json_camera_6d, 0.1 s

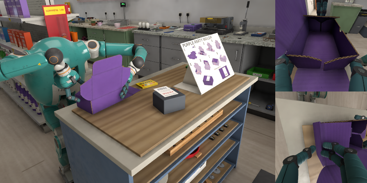R -273 24 1016, 32 73 61, 63 -64 43, 14, tips 0 -22 146, 12 12 140, -12 6 140. L -135 2 1160, -59 74 -32, -69 -26 67, 126, tips 0 80 143, 12 -77 144, -12 -74 146. Base. Camera 513, -5 -91 -41
{"right": {"position": [-0.273, 0.024, 1.016], "rotation": [-0.706, -0.251, 0.662, 0.634, -0.641, 0.432], "gripper": 0.014, "thumb": [0.000, -0.022, 0.146], "index": [0.012, 0.012, 0.140], "middle": [-0.012, 0.006, 0.140]}, "left": {"position": [-0.135, 0.002, 1.160], "rotation": [-0.415, -0.617, -0.669, -0.693, -0.263, 0.672], "gripper": 0.126, "thumb": [0.000, 0.080, 0.143], "index": [0.012, -0.077, 0.144], "middle": [-0.012, -0.074, 0.146]}, "base": [0.000, 0.000, 0.000]}

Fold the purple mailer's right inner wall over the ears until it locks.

{"right": {"position": [-0.271, 0.025, 1.015], "rotation": [-0.706, -0.251, 0.662, 0.634, -0.641, 0.432], "gripper": 0.033, "thumb": [0.000, -0.021, 0.146], "index": [0.012, 0.015, 0.147], "middle": [-0.012, 0.044, 0.150]}, "left": {"position": [-0.133, 0.004, 1.160], "rotation": [-0.414, -0.617, -0.669, -0.694, -0.262, 0.671], "gripper": 0.126, "thumb": [0.000, 0.075, 0.145], "index": [0.012, -0.072, 0.148], "middle": [-0.012, -0.073, 0.148]}, "base": [0.000, 0.000, 0.000]}
